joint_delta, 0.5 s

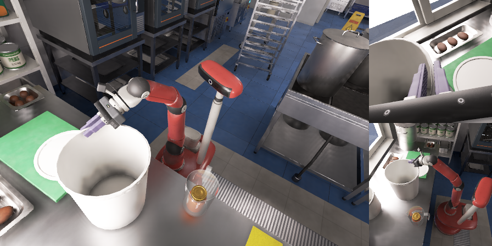R joints -5 0 -7 53 -15 64 -163, 547 -72 296, 86 -27 -44, -33 -94 -5, 13. Torso joints 182. Camera 796 394 829, -64 -31 -70, -53 84 12

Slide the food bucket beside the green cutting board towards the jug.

R493376516620473508510487
